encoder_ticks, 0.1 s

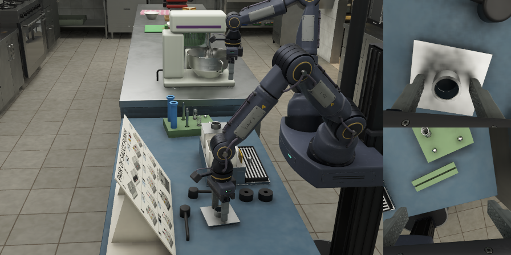R joints 4 -3 -9 108 -21 71 4, 341 -349 271, 0 0 -100, -17 -99 0, 110. L joints 10 43 -10 96 -21 37 14, 475 325 23, 0 0 -100, 26 -97 0, 61. Torso joints 528. Base. Camera 668 1473 820, -8 -91 -40, -100 8 1
2091,2019,1948,3280,1806,2854,2091,110,2159,2538,1931,3146,1814,2466,2209,61,528,0,0,2048

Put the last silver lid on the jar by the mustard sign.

2091,2019,1948,3280,1806,2854,2091,110,2159,2539,1931,3144,1814,2467,2209,24,528,0,0,2048
